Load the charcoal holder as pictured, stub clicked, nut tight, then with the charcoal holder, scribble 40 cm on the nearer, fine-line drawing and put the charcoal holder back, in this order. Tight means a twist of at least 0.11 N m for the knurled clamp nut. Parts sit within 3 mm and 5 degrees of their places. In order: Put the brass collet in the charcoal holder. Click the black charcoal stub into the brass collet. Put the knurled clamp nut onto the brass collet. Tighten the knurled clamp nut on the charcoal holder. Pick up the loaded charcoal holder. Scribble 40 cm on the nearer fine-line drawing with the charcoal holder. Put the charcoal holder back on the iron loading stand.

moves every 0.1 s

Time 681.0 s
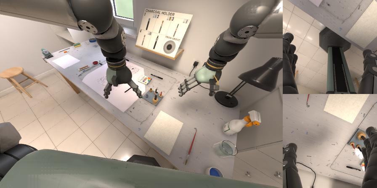C550 R567587328500600500401500513126t500425645i523574647m500574647r477574647e614499271 L480580319500600501599500487126t500576645i523426647m500426647r477426647e408492298

R500499499 L500499499
B501502498
B503509494
B506518489
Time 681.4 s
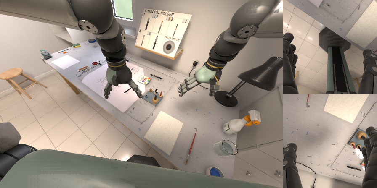C550 R567587328500600500401500513126t500425645i523574647m500574647r477574647e613499271 L480580320500600501599500487126t500576645i523426647m500426647r477426647e408492298

B509527483
B511535477
B514542472
B517549468
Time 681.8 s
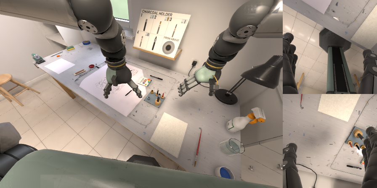C550 R567587328500600500401500513126t500425645i523574647m500574647r477574647e615499272 L480580320500600501599500487126t500576645i523426647m500426647r477426647e409492296

L499500499 B519554464
B520559461
B522562459
B523564457
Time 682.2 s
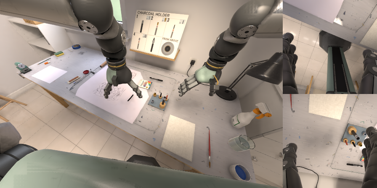C550 R567587328500600500401500513126t500425645i523574647m500574647r477574647e616499272 L480580320500600501599500487126t500576645i523426647m500426647r477426647e410492296

B524565456
B523565457
B522564458
B521560460
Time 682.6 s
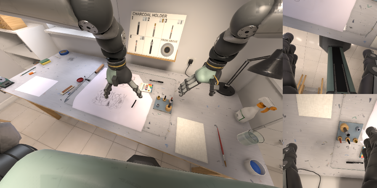C550 R568587328500600500401500513126t500425645i523574647m500574647r477574647e617499271 L480580320500600500599500487126t500576645i523426647m500426647r477426647e411492295

B520557462
B518552465
B516545470
B513538475
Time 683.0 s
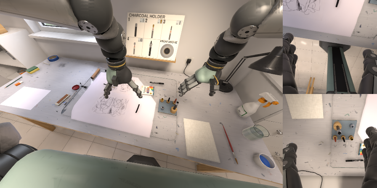C550 R568587327501600500401501513126t500425645i523574647m500574647r477574647e616499271 L480580319501600500599499487126t500576645i523426647m500426647r477426647e410492296

R502500498 B510531480
B507522485
B505513491
hold
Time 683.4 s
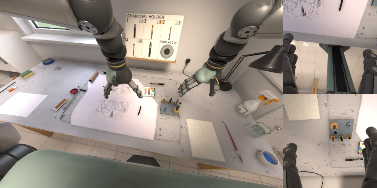C550 R568587327501600500401501513126t500425645i523574647m500574647r477574647e615499270 L480580319501600500599500487126t500576645i523426647m500426647r477426647e409492298

hold
hold
hold
hold
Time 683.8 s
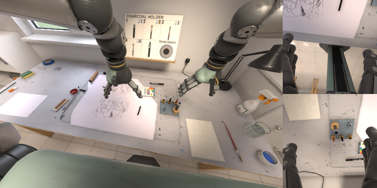C550 R567587328500600500401500513126t500425645i523574647m500574647r477574647e613499271 L480580319500600501599500487126t500576645i523426647m500426647r477426647e408492298

hold
Ri500503499r500503499
Ri500511495r500511495
Ri500517491r500517491
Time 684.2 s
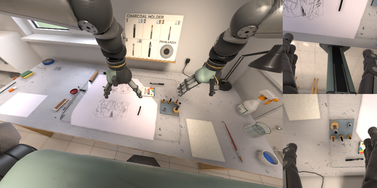C550 R567587328500600500401500513126t500425645i523579644m500574647r477579644e614499271 L480580319500600500599500487126t500576645i523426647m500426647r477426647e408492298

Ri500519489r500519489
Ri500514491r500514491
Ri500512491r500512491
Ri500509493r500509493
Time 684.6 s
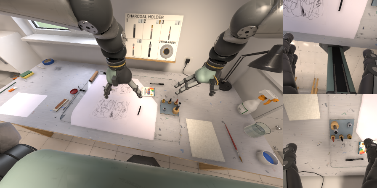C550 R567587328500600500401500513126t500424645i523597633m500574647r477597633e614499271 L480580319500600500599500487126t500576645i523426647m500426647r477426647e408492298

hold
Ri500504497r500504497
R499500500t500504500m500496500
R498500501500501500500t500507500m500493500
R495503505500505500500t500510500m500490500
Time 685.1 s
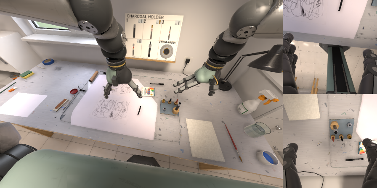C550 R567588328500600500401500513124t500428645i523603629m500570647r477603629e613499271 L480580319500600500599500487126t500576645i523426647m500426647r477426647e408492298

R490506512500509500500t500511500m500490500
R484510520500513500500t500510500m500490500
R479513527500517500500t500508500m500489500
R476517532500520500500t500506499m500489499
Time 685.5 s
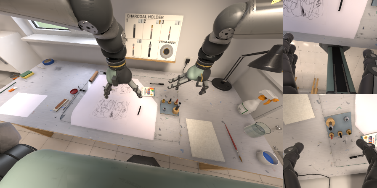C550 R561592336500600499405500532100t500439646i523603629m500557647r477603629e607502281 L480580320500600501599500487126t500576645i523426647m500426647r477426647e408492298

R474520535501522500500t500506499m500496499
R474525535501523500500t500506500m500497500
R474530534501523500500t500507500m500497500e467521534
R476534532501521500500t500502501i500499501m500487500r500499501
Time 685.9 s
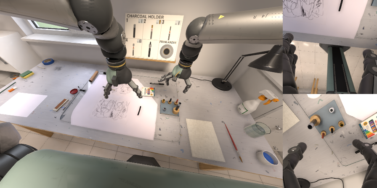C550 R550603352500600499421501562088t500445645i523603629m500551647r477603629e594509295 L480580319500600501599500487126t500576645i523426647m500426647r477426647e408492298

R479537528501518500500t500498500i500499500m500498500r500499500
R485536521501514500500t500500499r500499500
R491532513501509500500t500502499m500503500r500501499
R495525506501505500500t500504499i500504496m500502500
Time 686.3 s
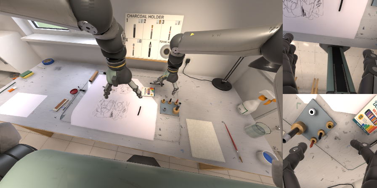C550 R543618362500600499436501577084t500446645i523599633m500548647r477602630e584521305 L480580319500600500599500487126t500576645i523426647m500426647r477426647e408492298

R499520501i500504496
R500513499t500502500i500504496
R501506499i500504496
R500502499i500504496
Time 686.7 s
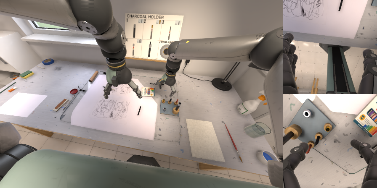C550 R542625363500600500438500578082t500449645i523598633m500548647r477603629e584525307 L480580319500600501599500487126t500576645i523426647m500426647r477426647e408492298

Ri500504496
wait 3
Ri500504496
R501498498
hold
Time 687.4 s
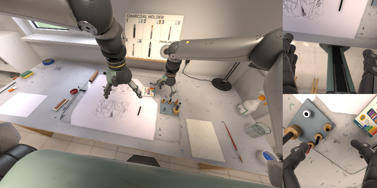C550 R542625362500600500438500578082t500449645i523598633m500548647r477603629e584525306 L480580319500600500599500487126t500576645i523426647m500426647r477426647e408492298

hold
R501499498i500505496
R502500498t500504500m500496500
R503502497t500508500m500493500
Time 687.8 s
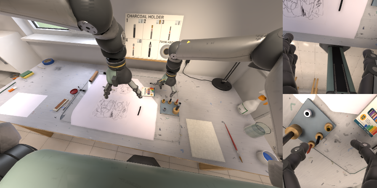C550 R543625362500600500438500578079t500450645i523600631m500547647r477603629e585525306 L480580319500600500599500487126t500576645i523426647m500426647r477426647e408492298

R503506497t500511500m500490500e500501500
R504510497t500510500m500488500
R502513497t500508500m500488500
R501514498t500507500m500488500
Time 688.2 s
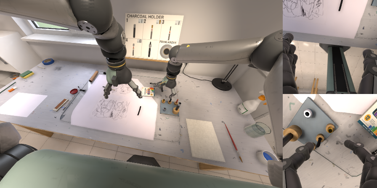C550 R544630361500600500438500578056t500460645i523602630m500534647r477603629e585526307 L480580319500600500599500487126t500576645i523426647m500426647r477426647e408492298

R500515499t500508500m500488500
R500515499t500510500m500493500
R500515499t500512500m500495500
R501514499t500502500
